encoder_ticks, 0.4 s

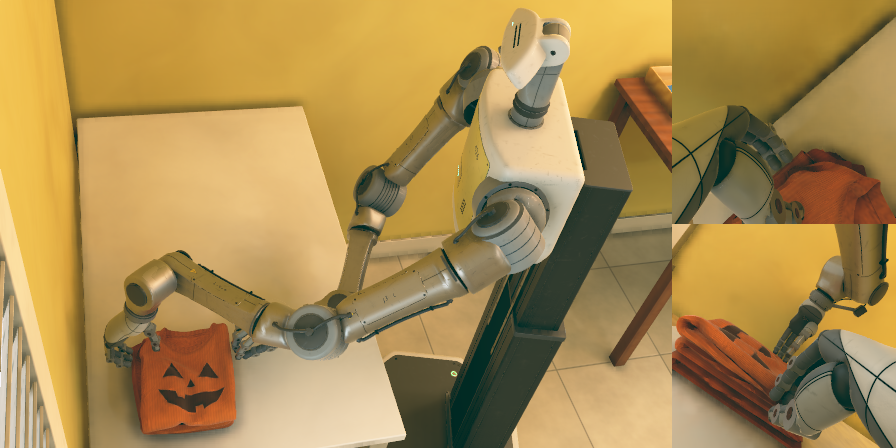R joints 30 0 -83 68 -52 -63 103, 541 201 837, 59 17 -79, 76 21 62, 4, tips 17 40 134, 25 61 136, 6 61 135, -11 61 132. L joints 50 25 -41 58 38 -75 42, 756 240 867, -36 -5 -93, -91 -18 36, 45, tips 14 -20 134, 25 -81 135, 6 -81 135, -11 -82 131. Torso joints 842. Base. Camera 473 1230 2365, -6 -69 -72, -99 -5 12
2393,2046,1107,2818,1457,1335,3223,4,17,40,134,25,61,136,6,61,135,-11,61,132,2612,2327,1577,2706,2482,1189,2528,45,14,-20,134,25,-81,135,6,-81,135,-11,-82,131,842,0,0,2048

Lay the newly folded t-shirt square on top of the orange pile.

2394,2046,1107,2818,1457,1335,3223,5,17,40,134,25,61,135,7,61,135,-11,62,131,2580,2342,1558,2764,2439,1208,2545,39,14,-23,134,25,-78,135,6,-79,135,-11,-80,131,842,0,0,2048
